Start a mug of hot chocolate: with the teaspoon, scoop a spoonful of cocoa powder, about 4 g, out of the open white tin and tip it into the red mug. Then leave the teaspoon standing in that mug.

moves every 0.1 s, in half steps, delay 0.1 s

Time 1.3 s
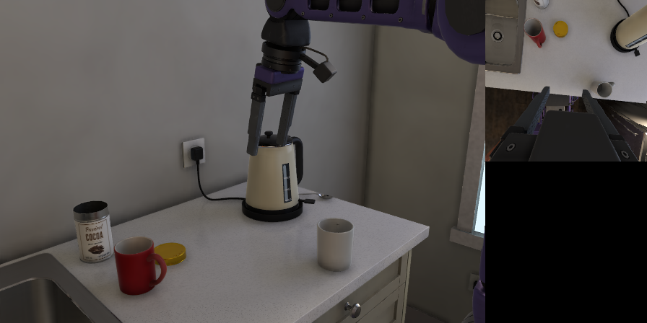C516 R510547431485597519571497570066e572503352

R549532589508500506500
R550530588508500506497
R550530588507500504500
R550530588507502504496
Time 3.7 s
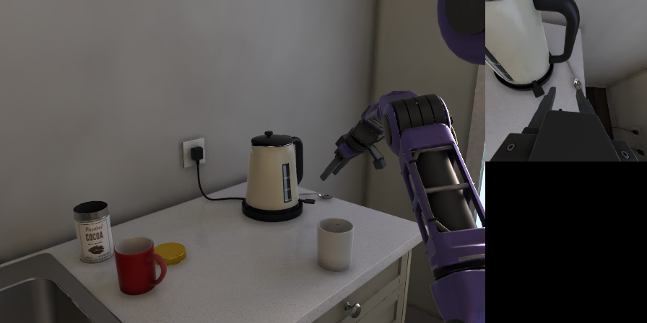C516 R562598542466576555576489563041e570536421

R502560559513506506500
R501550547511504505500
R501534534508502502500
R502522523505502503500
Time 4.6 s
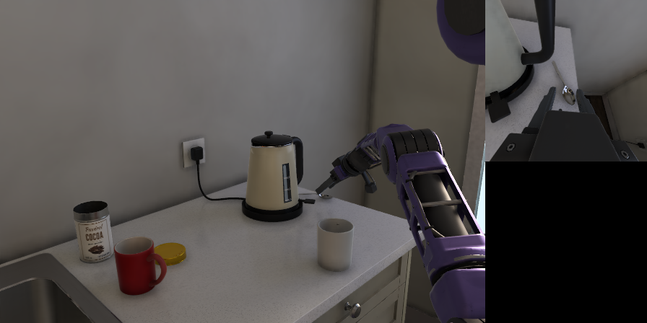C516 R562614558464567565580486559041e574553432

R496502503
R493504505500500500494
R487508513
R478510522500500500495
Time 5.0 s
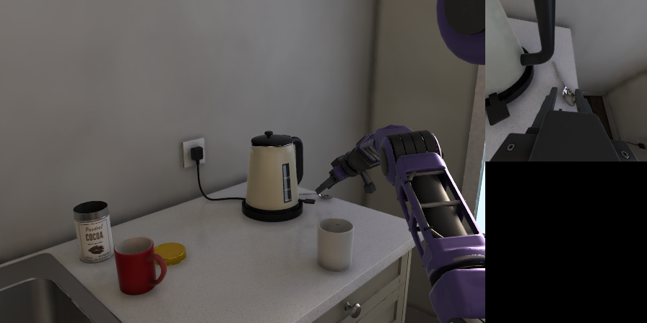C516 R561615559464567565580486559035e574553432

R472514529
R474516530500502500497
R479520525
R485520517
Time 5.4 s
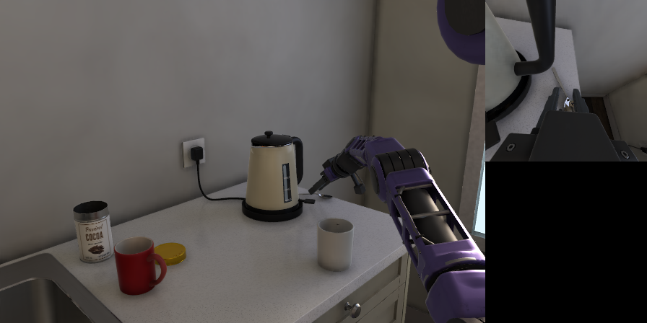C516 R556618565465568564580486558027e571563436

R493518510
R497514505
R499508502
hold
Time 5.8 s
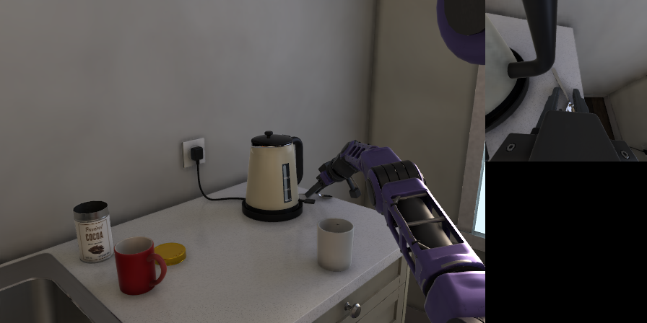C516 R554621567465568565580486558027e570570438

hold
R500502500500500500473
hold
hold
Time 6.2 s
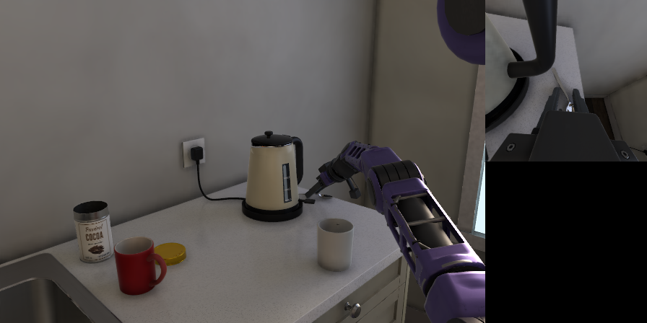C516 R554621567464567565580486558026e570569438

R500502500
hold
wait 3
R504498496
R510494489
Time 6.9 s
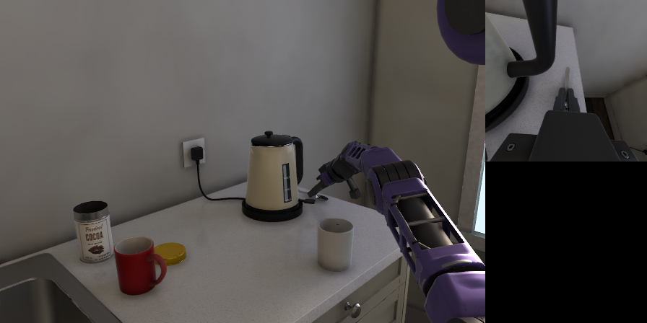C516 R554622567465567565580486558005e570569438

R516488481
R523484471
R535486453e509422469
R546492434
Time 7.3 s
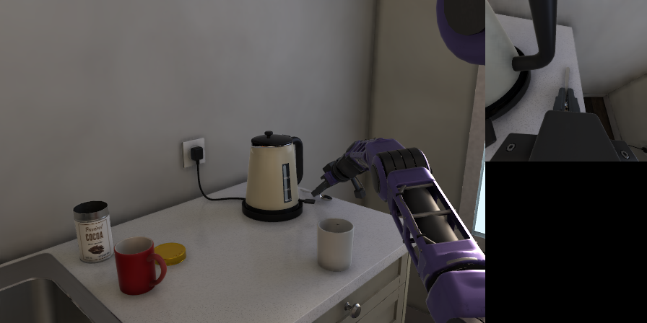C516 R557620563465567565580486558005e572561435

R553496421
R551500416498500499500
R546502411
R542502407
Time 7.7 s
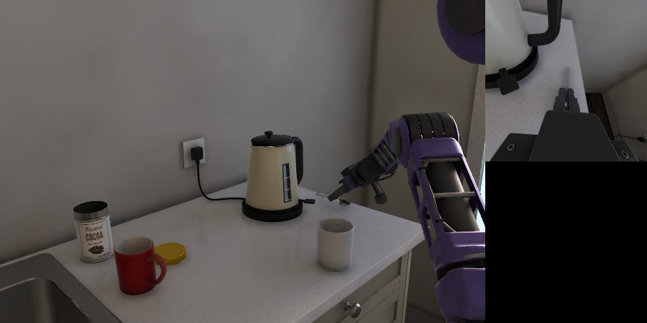C516 R568618547465567566580486558005e578542425

R538500405
R531500406
R528502409
R526504417e515462452
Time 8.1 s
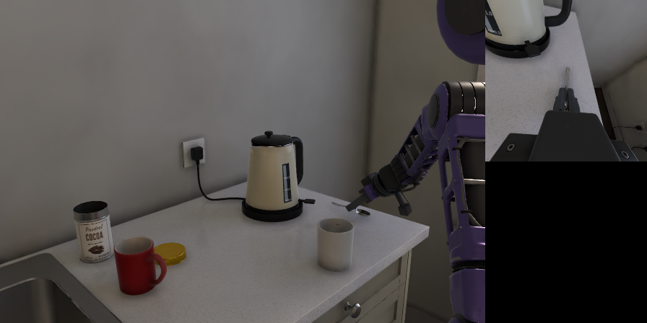C516 R576618527465567565580486558005e586528412

R521506436
R516510454
R513512469
R512510477498500499511
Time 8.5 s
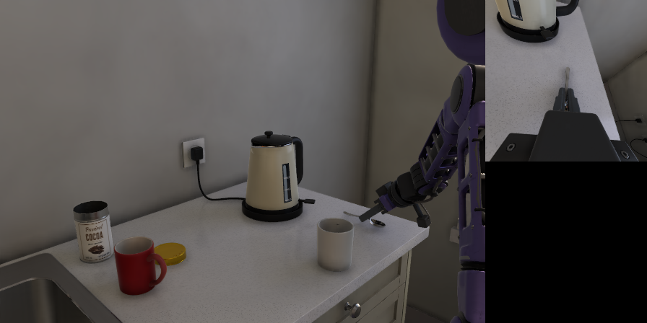C516 R581620512465567565580486558005e590522404

R508508484
R505506489500500500514
R503504495
R500502500
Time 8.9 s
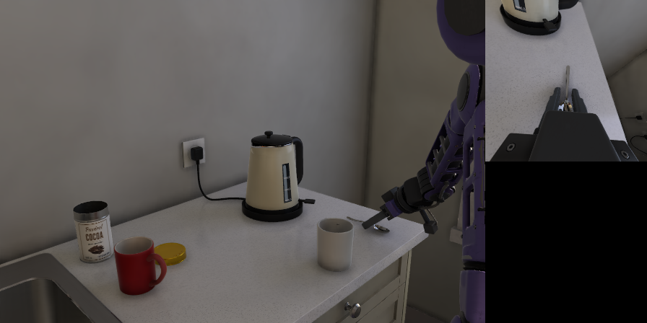C516 R583621508465568565580486558026e591521402

R496500504495498497500
R493498510487498494500
R489496517479500489500
R487494521470502485504
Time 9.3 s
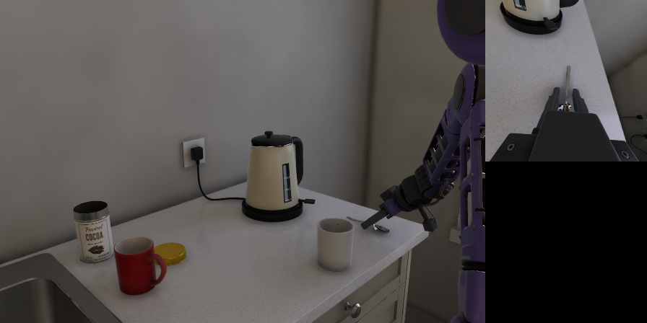C516 R582621509466571562579487559026e588521403

R485494521466502483500
R486496520464502482504
R487500521464504482500
R485500521465504480500
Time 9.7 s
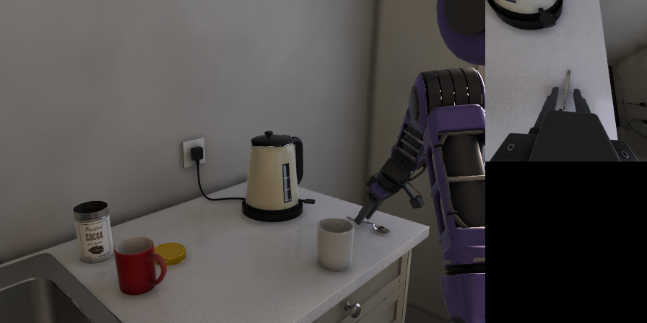C516 R579620513476587543579492561031e574525410

R486500520465504480500
R485502521466504483503
R487504522468504484500
R487504521470504483500
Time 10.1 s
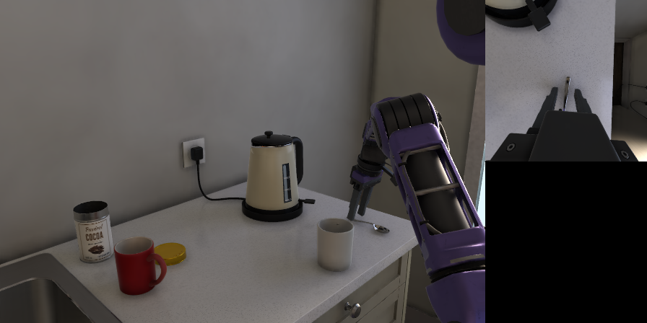C516 R576620518489598518580497561034e565538422

R488502514478504487500
R494502508486502493500
R498500504493500496500
hold
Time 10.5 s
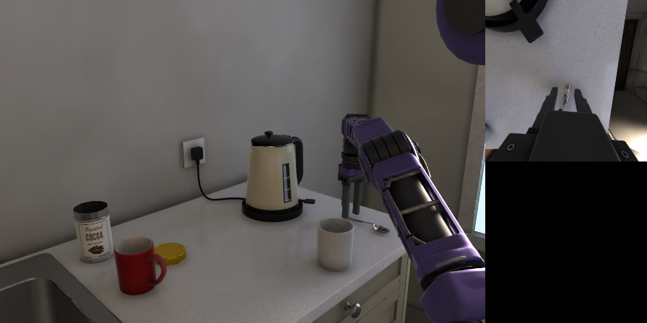C516 R574621521500600501581500559034e565556433

hold
hold
R498508504500502500486
R497518505500504500484
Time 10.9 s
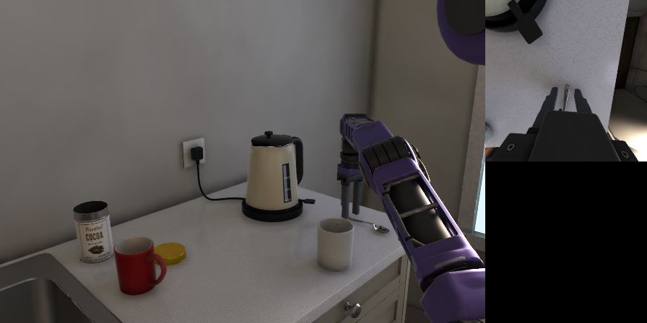C516 R574621521500600500581500559034e565557433

R499520506
R499514502
R499508502
hold
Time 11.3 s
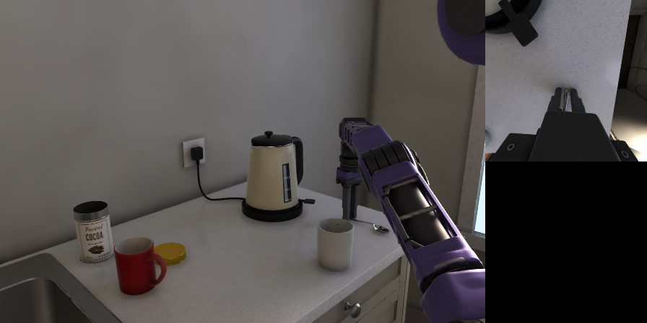C516 R573624522500600500582500557018e565559434

hold
R499508502500502500482
hold
R502508501
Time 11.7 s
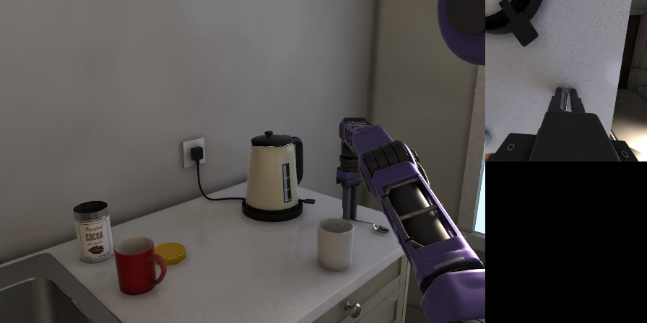C516 R573624522500600500582500557017e565560434

hold
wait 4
R502504501
R502490501e498482499
R502470501e498462499
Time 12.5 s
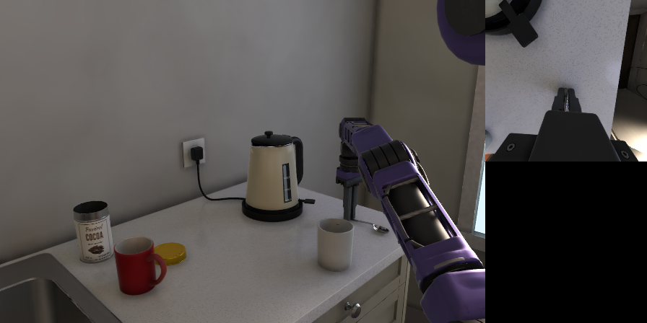C516 R573624522500600500582500557008e565559434

R499454502e498452499
R500456500e498454499
R500464500e498460499
R500478500e500478500
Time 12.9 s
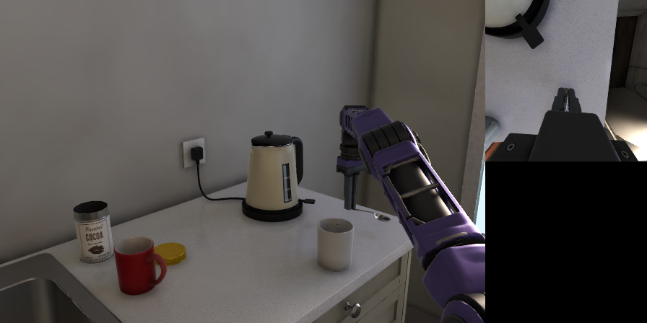C516 R573614522500600500582500557008e565551434

hold
hold
hold
hold
R498498499
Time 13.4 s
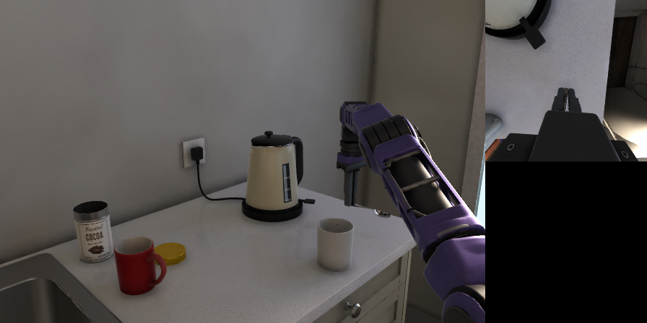C516 R573613522500600500582500557008e565548434

R488494496502498501500
R474490494505496503500
R450478488508494506500
R428470484509494509500
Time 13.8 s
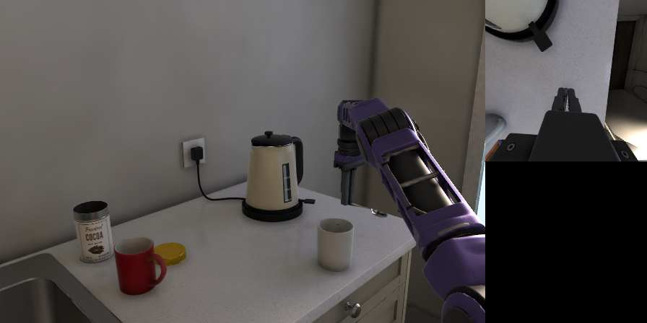C516 R570611521499600502581500558008e563544433

R414464479512494508500
R409462477513492509500
R408458474513492511500
R407458476512492513500
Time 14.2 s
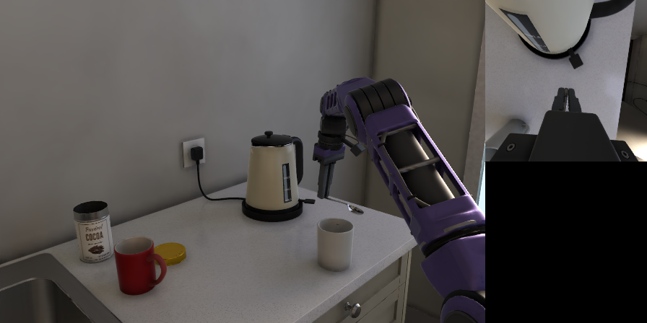C516 R551603517491599511578500563008e555530423

R407458476512492513500
R406456473512490513500
R403458474512490513500
R404462477512492513500
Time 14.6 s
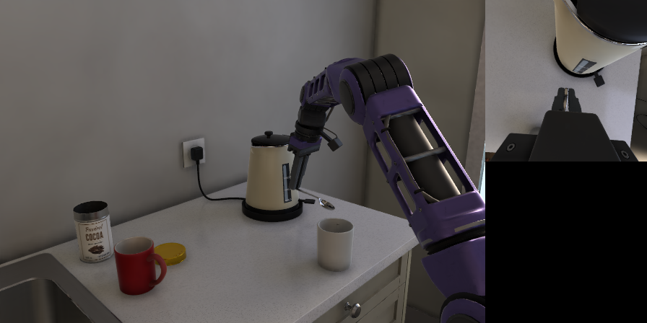C516 R530594511481596519574501568008e550520413

R401464480513492513500
R400466481513492513500
R399472483513490513500
R397476482513490515500
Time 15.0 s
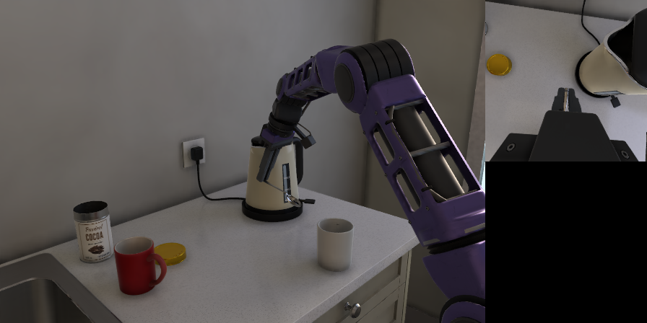C516 R512587507472592526570501571008e546514405

R394476483513490515500e478492478
R394476483513490515500e476496481
R393476482513490515500
R397474482512492517500
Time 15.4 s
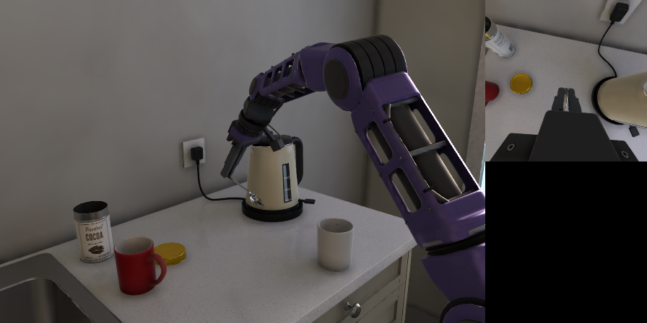C516 R486582503459585533563501577008e542512401

R396474480512490517500
R394474479511490514500
R394472479511490514500
R394472479509490513500
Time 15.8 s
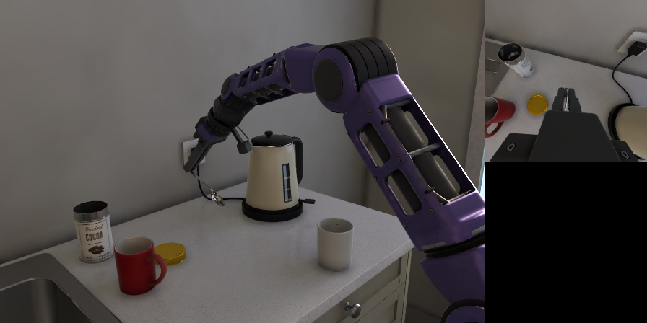C516 R466577499448578536558501581008e537513399

R395472477509490513500
R394474479507490513500
R395474477507490513500
R395472477507490513500
